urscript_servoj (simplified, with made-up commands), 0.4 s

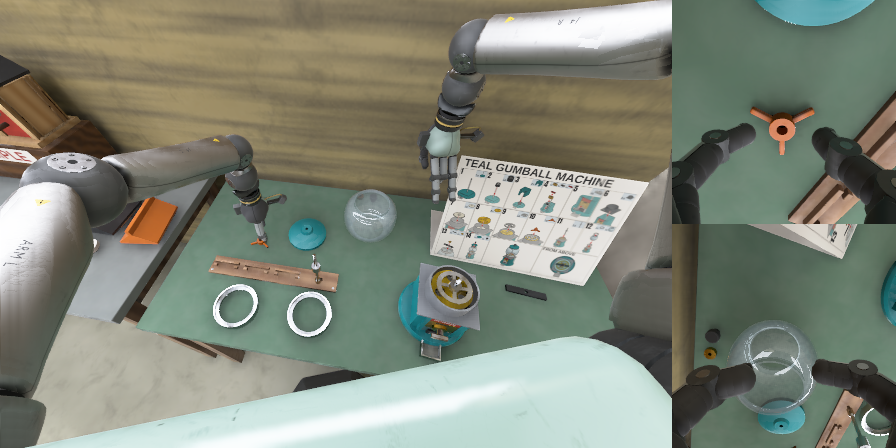R joints 120 40 -133 85 -69 24 -48, 593 -348 265, 1 0 -100, -100 2 -1, 35, tips 0 -28 129, 23 99 132, 0 26 131, -23 103 129. L joints 86 13 -116 58 -65 11 144, 635 139 65, 0 0 -100, -100 -10 0, 40, tips 0 30 145, 23 -99 132, 0 -28 146, -23 -102 130. Torso joints 727. Base. Camera 126 -13 727, 59 -10 -80, -17 -99 0
right: servoj([2.0991, 0.6991, -2.3238, 1.4809, -1.2064, 0.4249, -0.8403])
right: rq_move(183)
right: set_thumb([0.000, -0.028, 0.129])
right: set_index([0.023, 0.099, 0.132])
right: set_middle([0.000, 0.026, 0.131])
right: set_ring([-0.023, 0.103, 0.129])
left: servoj([1.5044, 0.2192, -2.0251, 1.0045, -1.1346, 0.1894, 2.5087])
left: rq_move(174)
left: set_thumb([0.000, 0.030, 0.145])
left: set_index([0.023, -0.099, 0.132])
left: set_middle([0.000, -0.028, 0.146])
left: set_ring([-0.023, -0.102, 0.130])
set_torso([0.727])
set_base([0.000, 0.000, 0.0000])

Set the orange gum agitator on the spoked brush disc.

right: set_index([0.023, 0.103, 0.128])
left: servoj([1.4623, 0.1784, -2.0183, 0.9067, -1.1298, 0.1940, 2.5548])
left: rq_move(175)
left: set_thumb([0.000, 0.029, 0.145])
left: set_index([0.023, -0.102, 0.129])
left: set_middle([0.000, -0.028, 0.147])
left: set_ring([-0.023, -0.103, 0.129])
set_base([0.000, 0.000, 0.0003])
